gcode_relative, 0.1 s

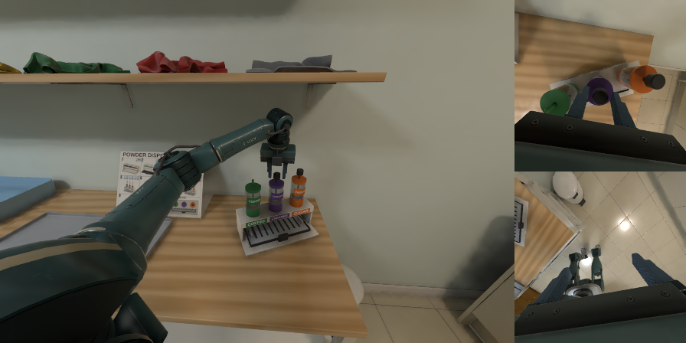R 404 -255 497, 0 0 -100, 0 -100 0, 110. L 608 305 260, 24 11 -97, 42 -91 1, 40. Base. Head 34 27. Camera 105 52 554, 74 50 -45, 56 -83 0

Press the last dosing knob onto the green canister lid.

T2 G91 G1 X0.3 Y0.3 Z2.1
